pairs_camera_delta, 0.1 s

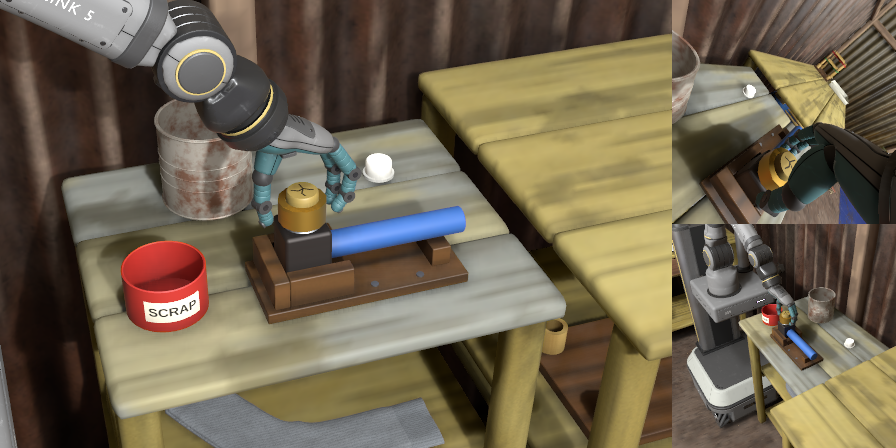R -33 -17 985, -3 81 58, 88 -26 40, 57, tips 13 5 104, 18 74 105, 3 74 105. Base. Camera 666, 1 -81 -59

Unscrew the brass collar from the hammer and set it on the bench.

position x=+1 y=-3 z=+0 rotation rx=-0.2 ry=+15.0 rz=+10.0 grip=-1 thumb thumb_x=+0 thumb_y=+0 thumb_z=+0 index index_x=+0 index_y=+0 index_z=+0 middle middle_x=+0 middle_y=+1 middle_z=+0 | base forward=+0 left=+0 turn_left=+0.0
